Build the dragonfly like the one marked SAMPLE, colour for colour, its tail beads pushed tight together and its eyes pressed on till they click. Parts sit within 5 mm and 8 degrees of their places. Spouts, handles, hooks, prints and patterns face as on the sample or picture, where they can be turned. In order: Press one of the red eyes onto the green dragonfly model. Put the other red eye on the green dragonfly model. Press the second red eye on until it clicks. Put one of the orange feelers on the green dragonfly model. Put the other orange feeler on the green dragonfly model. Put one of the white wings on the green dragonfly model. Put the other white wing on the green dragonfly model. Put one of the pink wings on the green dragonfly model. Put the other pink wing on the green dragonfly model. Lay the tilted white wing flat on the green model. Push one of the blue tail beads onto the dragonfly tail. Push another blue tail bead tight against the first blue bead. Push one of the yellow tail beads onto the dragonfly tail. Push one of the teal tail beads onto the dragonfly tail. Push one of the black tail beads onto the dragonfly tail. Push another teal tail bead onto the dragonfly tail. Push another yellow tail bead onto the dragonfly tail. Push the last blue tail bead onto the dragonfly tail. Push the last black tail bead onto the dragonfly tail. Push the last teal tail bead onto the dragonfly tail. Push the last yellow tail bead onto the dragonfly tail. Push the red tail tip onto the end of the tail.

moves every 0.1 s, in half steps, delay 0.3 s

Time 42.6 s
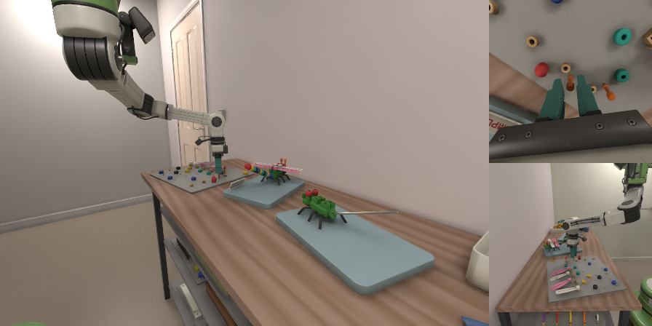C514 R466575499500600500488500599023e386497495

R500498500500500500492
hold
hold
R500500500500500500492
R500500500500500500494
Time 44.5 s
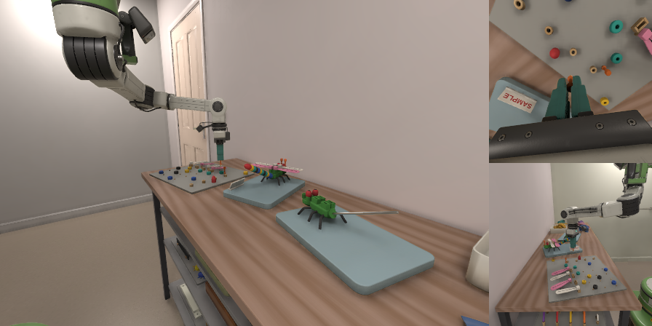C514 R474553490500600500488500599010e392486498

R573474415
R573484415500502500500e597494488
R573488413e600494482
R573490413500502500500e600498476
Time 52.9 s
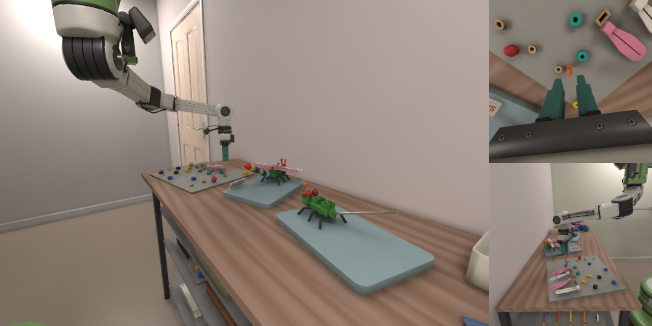C514 R473564515500600500488500599022e394490498

hold
hold
R500500498
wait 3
R500514500
R498530498
R498538498
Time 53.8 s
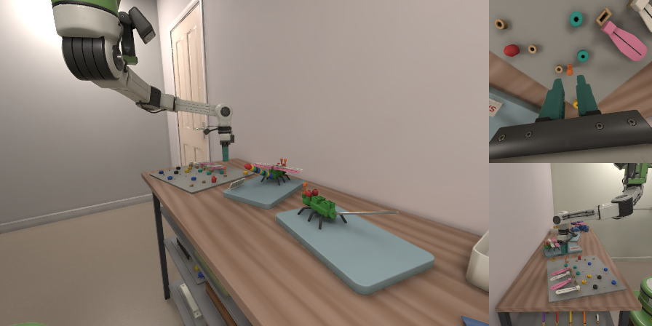C514 R473565515500600500488500599022e394490497

R498536498
R500530500
R500524500
R500514500
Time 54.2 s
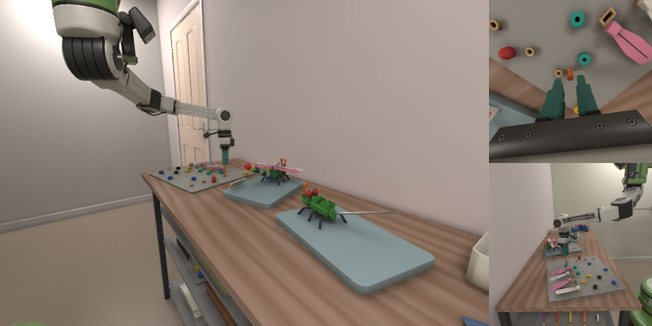C514 R473571515500600500488500599022e395494496

hold
R500502500
R500502500500498500492
hold
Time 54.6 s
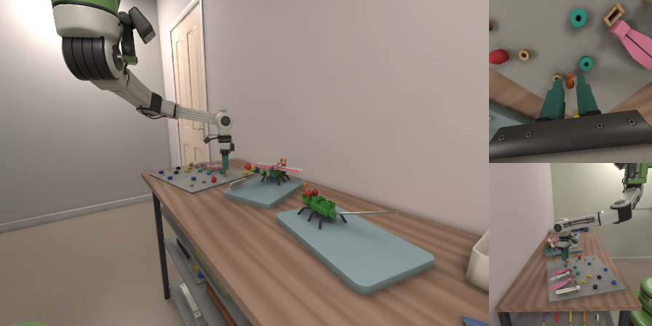C514 R473575515500600500488500599022e395497496

hold
hold
hold
R498498500500500500494
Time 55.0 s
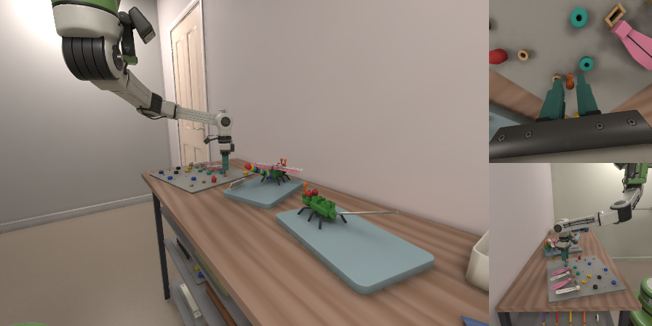C514 R473576515500600500487500599021e395497496

hold
R500498498500500500496
hold
R500500500500500500496
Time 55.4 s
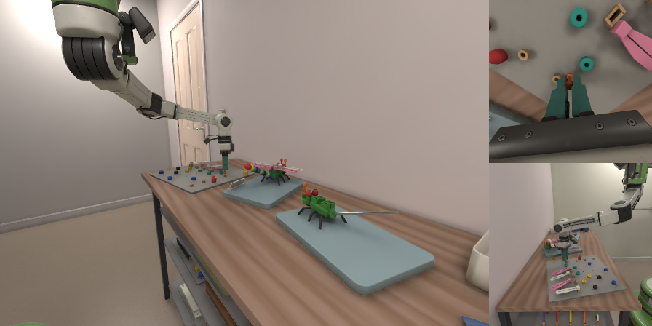C514 R473576515500600500487500599011e395497496

hold
hold
hold
R500478498
R503456495e497470508
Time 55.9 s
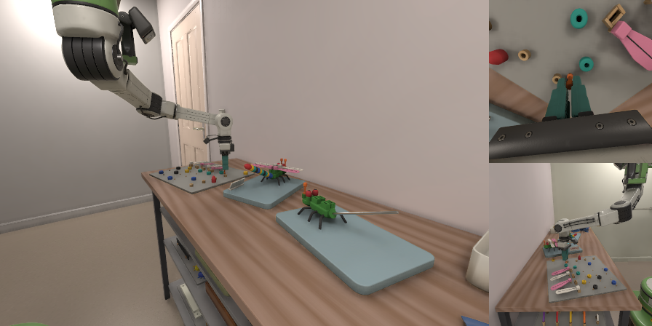C514 R473576515500600500487500599010e395497496

R515434480
R529426462
R544432439
R554448424e545476506
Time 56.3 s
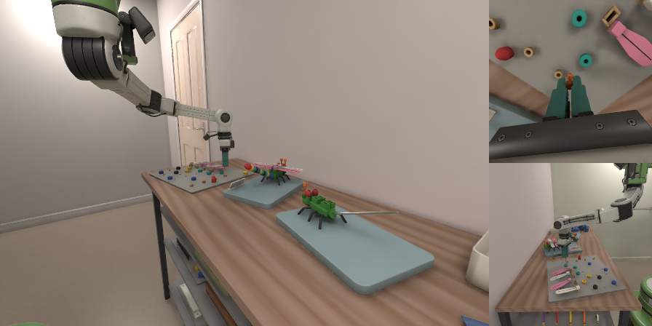C514 R474567513500600500487500599010e395492497

R561462417500498502500e559478504
R565470414
R564474412500498500500
R564474410
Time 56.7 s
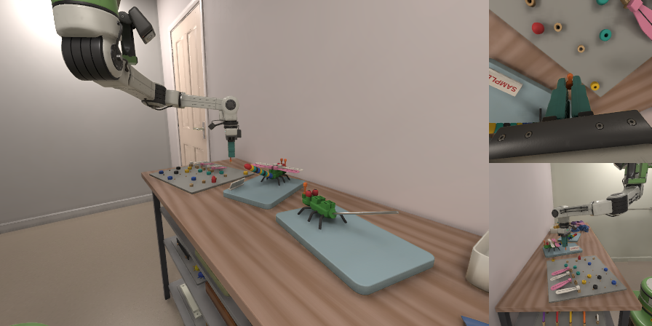C514 R485556498500600500487500599010e404486498

R564474412500498500500e571488490
R564476412e579486485
R564476412500498498500e578488481
R564476412
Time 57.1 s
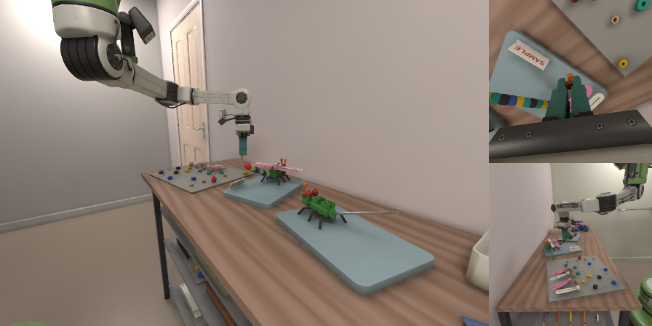C514 R499550479499600501485499599010e419485497

R564474412500498500500
R564474412
R564474412500498500500e585488458
R564476412e580486454
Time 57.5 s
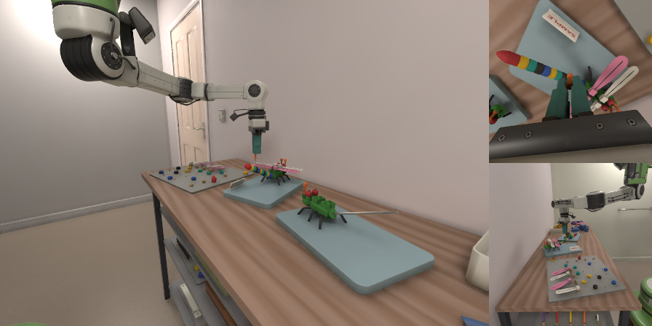C514 R513545460500600501484499599010e437483491

R564476412498498498500e582484448
R564480410e579488443
R564484410500498498500e580490434
R564492410e577492429
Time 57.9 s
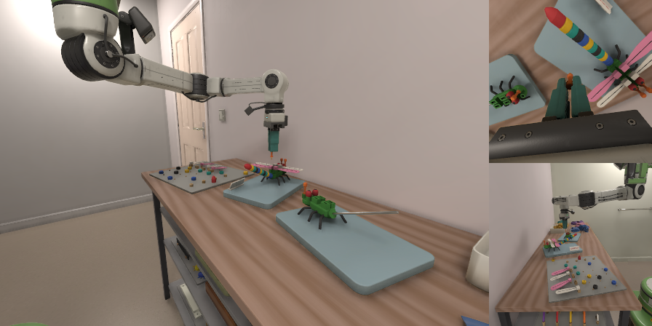C514 R528539438499600500483500598010e455480481

R564506412500498500500
R561524417500496500500
R549548433
R536566453500498498500
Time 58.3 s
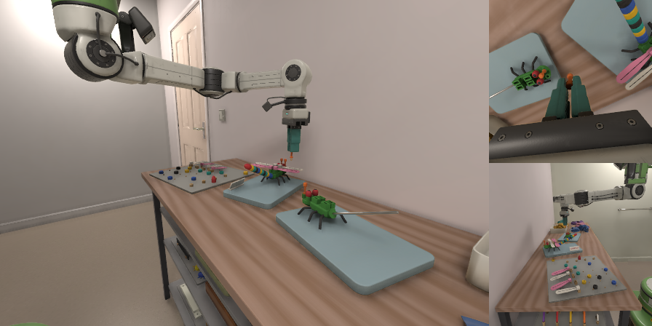C514 R540538421499600500481500598010e471479465

R519564475500498498500
R507548491e506520485
R500524500
R498508500
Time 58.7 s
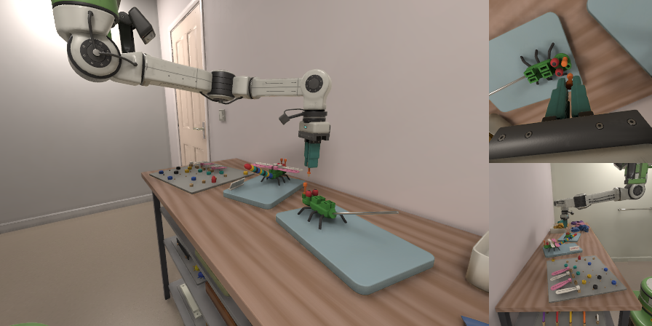C514 R548550410499600500479500598010e478485453

hold
hold
hold
hold
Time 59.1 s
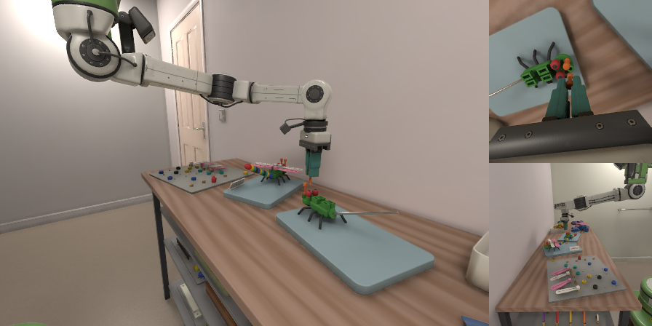C514 R548553410500600500479500598010e478486452

R500508502
R500518502
R500522500502500498500
R500520500
R500516502
R500512502
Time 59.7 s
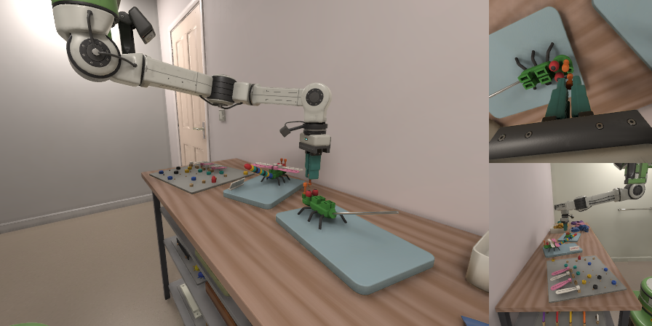C514 R549557410501600501479500598010e478488452

R500510500
R500510498
R500510498
R500510500
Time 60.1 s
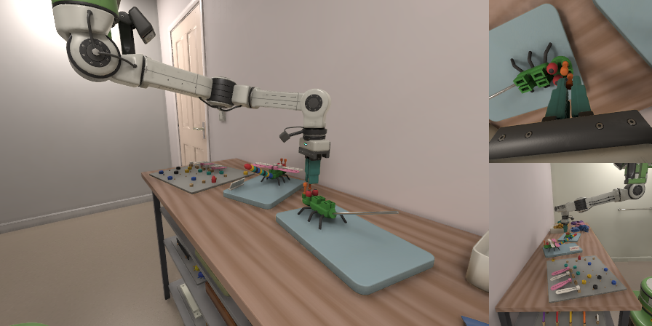C514 R549560410501600501479499598010e478490452

R500514502
R500514502
R500510502
hold
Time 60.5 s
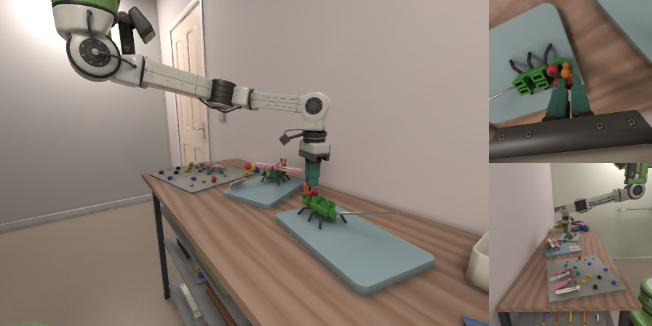C514 R549562410501600501479500598010e478491451

hold
R500504500
R500500500500500500510
R500500500500500500505
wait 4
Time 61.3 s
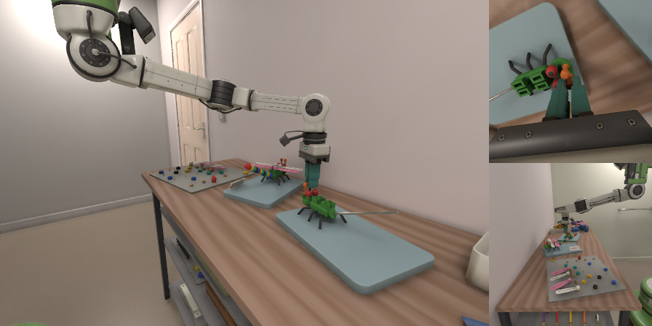C514 R549562410500600500479500598020e478491451

hold
hold
R498498500
hold
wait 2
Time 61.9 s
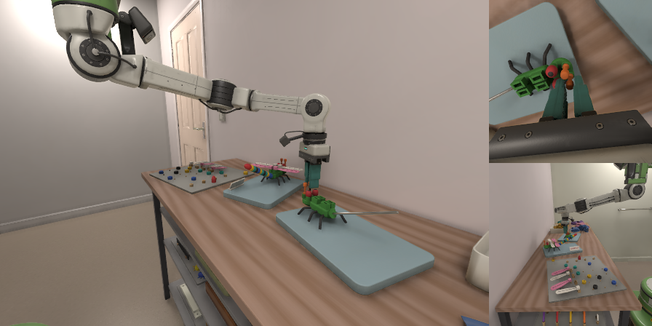C514 R549562410501600500479500598015e478491451

R500480500
R499458504500500500511
R488438516e494462527
R474430532500498500500
R457444554500494500500
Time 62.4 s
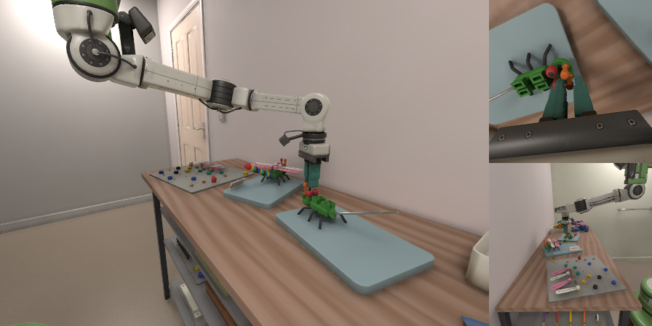C514 R549559410501600500479500598015e478489452

R443470573500488500500
R437492582500484500500e436498576
R435502584500484500500e429500572
R433508584500486500500e425508567
